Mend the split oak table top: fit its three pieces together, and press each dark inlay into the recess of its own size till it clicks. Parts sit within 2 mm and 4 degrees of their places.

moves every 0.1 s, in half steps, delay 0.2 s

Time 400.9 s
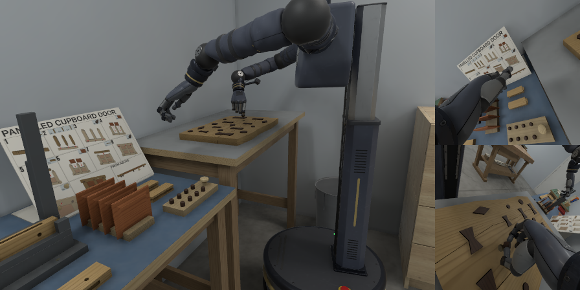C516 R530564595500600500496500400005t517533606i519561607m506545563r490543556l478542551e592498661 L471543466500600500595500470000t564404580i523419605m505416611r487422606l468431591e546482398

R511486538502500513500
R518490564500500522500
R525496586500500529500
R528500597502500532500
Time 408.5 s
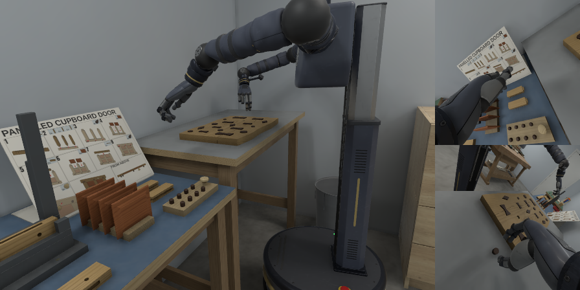C516 R542560641500600494496494400039t515519625i524574626m506573625r490540566l478539559e613490664 L470543466500600500595500470000t564404580i523419605m505416611r487422606l468431591e546482398

R500508500i500501500m500501500r500500501
R500510500l500500501
R500510500
R502508499
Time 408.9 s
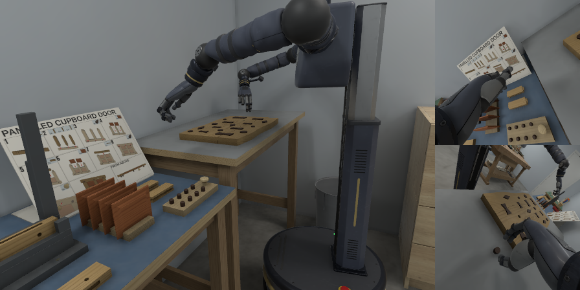C516 R542562641499600493496493400036t515521624i524572625m506572625r490540566l479539559e613490664 L471543466500600500595500470000t564404580i523419605m505416611r487422606l468431591e546482398

R502508499m500500501
R500506500
R500504500
R500502500
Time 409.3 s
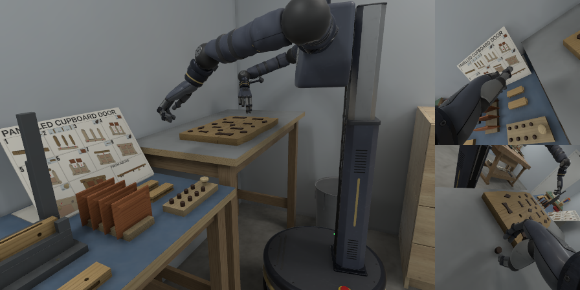C516 R542564641499600493496493400037t515521624i524573625m506573625r490540566l478539560e613491664 L471543466500600500595500470000t564404580i523419605m505416611r487422606l468431591e546482398

hold
hold
R500516500t500505500i500496501m500494500
R500534500
R500536500t500505500i500495500m500494500
